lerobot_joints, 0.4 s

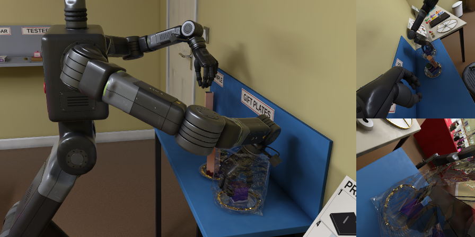R joints 66 36 -84 72 98 -87 -154, 458 -200 42, 24 28 -93, -97 0 -25, 47, tips 15 14 125, 24 76 125, 6 75 126, -10 41 57, -22 41 52. L joints 70 55 -56 103 99 -76 -27, 450 202 283, 0 0 -100, -34 94 0, 14, tips 15 -32 125, 24 -62 125, 6 -61 125, -10 -40 66, -21 -39 60. Torso joints 362. Base. Camera 33 -1186 648, 21 92 -33, 98 -22 1
{"right_j1.pos": 66.2, "right_j2.pos": 36.3, "right_j3.pos": -84.1, "right_j4.pos": 72.4, "right_j5.pos": 98.1, "right_j6.pos": -87.3, "right_j7.pos": -153.6, "right_grip.pos": 48, "right_thumb_x.pos": 15.2, "right_thumb_y.pos": 13.8, "right_thumb_z.pos": 124.5, "right_index_x.pos": 23.6, "right_index_y.pos": 75.9, "right_index_z.pos": 125.5, "right_middle_x.pos": 6.1, "right_middle_y.pos": 74.6, "right_middle_z.pos": 125.7, "right_ring_x.pos": -10.2, "right_ring_y.pos": 41.3, "right_ring_z.pos": 57.3, "right_little_x.pos": -21.9, "right_little_y.pos": 41.5, "right_little_z.pos": 51.8, "left_j1.pos": 69.9, "left_j2.pos": 55.4, "left_j3.pos": -55.9, "left_j4.pos": 102.6, "left_j5.pos": 99.0, "left_j6.pos": -75.9, "left_j7.pos": -27.2, "left_grip.pos": 15, "left_thumb_x.pos": 15.0, "left_thumb_y.pos": -32.1, "left_thumb_z.pos": 124.6, "left_index_x.pos": 23.6, "left_index_y.pos": -61.6, "left_index_z.pos": 125.2, "left_middle_x.pos": 6.3, "left_middle_y.pos": -61.4, "left_middle_z.pos": 125.2, "left_ring_x.pos": -9.8, "left_ring_y.pos": -40.3, "left_ring_z.pos": 66.2, "left_little_x.pos": -20.8, "left_little_y.pos": -38.7, "left_little_z.pos": 59.8, "t1.pos": 361.8, "forward.pos": 0.0, "left.pos": 0.0, "turn_left.pos": 0.0}

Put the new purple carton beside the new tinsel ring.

{"right_j1.pos": 66.2, "right_j2.pos": 36.3, "right_j3.pos": -84.1, "right_j4.pos": 72.4, "right_j5.pos": 98.1, "right_j6.pos": -87.3, "right_j7.pos": -153.6, "right_grip.pos": 60, "right_thumb_x.pos": 15.2, "right_thumb_y.pos": 9.5, "right_thumb_z.pos": 124.5, "right_index_x.pos": 23.6, "right_index_y.pos": 82.2, "right_index_z.pos": 125.5, "right_middle_x.pos": 6.2, "right_middle_y.pos": 83.0, "right_middle_z.pos": 125.8, "right_ring_x.pos": -10.2, "right_ring_y.pos": 40.3, "right_ring_z.pos": 61.3, "right_little_x.pos": -20.9, "right_little_y.pos": 39.5, "right_little_z.pos": 54.8, "left_j1.pos": 69.9, "left_j2.pos": 55.4, "left_j3.pos": -55.9, "left_j4.pos": 102.5, "left_j5.pos": 99.0, "left_j6.pos": -75.9, "left_j7.pos": -27.2, "left_grip.pos": 15, "left_thumb_x.pos": 15.0, "left_thumb_y.pos": -32.2, "left_thumb_z.pos": 124.6, "left_index_x.pos": 23.6, "left_index_y.pos": -61.4, "left_index_z.pos": 125.1, "left_middle_x.pos": 6.3, "left_middle_y.pos": -61.6, "left_middle_z.pos": 125.3, "left_ring_x.pos": -9.9, "left_ring_y.pos": -40.7, "left_ring_z.pos": 65.9, "left_little_x.pos": -20.5, "left_little_y.pos": -38.6, "left_little_z.pos": 59.7, "t1.pos": 361.8, "forward.pos": 0.0, "left.pos": 0.2, "turn_left.pos": 0.0}
